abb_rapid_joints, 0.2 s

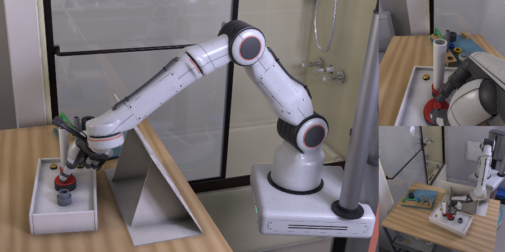R joints -24 33 91 -77 77 137, 737 86 99, 52 -7 -85, -10 -99 2, 6, tips 22 46 177, 23 81 179, 9 64 89, -15 61 79, -31 60 72. Torso joints 462. Base. Camera 402 1439 886, -1 -91 -42, -100 -1 4
MoveAbsJ [-23.8,33.2,90.9,-76.7,76.6,137.4], vmax, fine, tool0;
g_MoveTo 5.6;
Set_thumb [21.9,45.8,176.7];
Set_index [22.7,80.9,178.9];
Set_middle [9.3,64.4,89.0];
Set_ring [-14.7,61.0,78.9];
Set_little [-31.3,59.9,71.8];
Set_torso [462.2];
Set_base [0.0,0.0,0.0];

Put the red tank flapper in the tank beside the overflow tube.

g_MoveTo 8.3;
Set_thumb [22.0,44.5,176.7];
Set_index [22.1,83.4,178.9];
Set_middle [9.3,63.6,89.0];
Set_ring [-14.3,60.9,79.2];
Set_little [-30.4,59.4,72.3];
Set_base [0.0,0.1,0.0];
